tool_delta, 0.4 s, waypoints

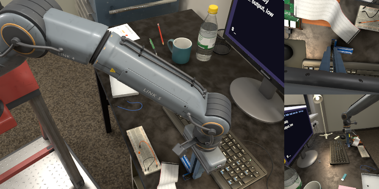R 155 724 360, 0 100 0, -38 0 92, 8. Camera 750, 0 73 68, 100 1 0

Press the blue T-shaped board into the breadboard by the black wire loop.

R497495501500500500515
